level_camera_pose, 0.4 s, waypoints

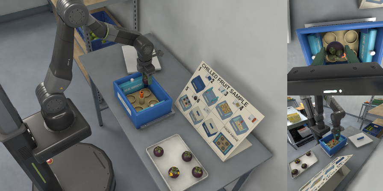R 19 965 992, 7 100 4, 49 0 -87, 52. Base. Camera 1130, 0 74 67, 100 0 0
R505741498507600504549500413052 B500500500

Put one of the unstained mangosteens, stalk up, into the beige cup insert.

R502751504507600504549500413047
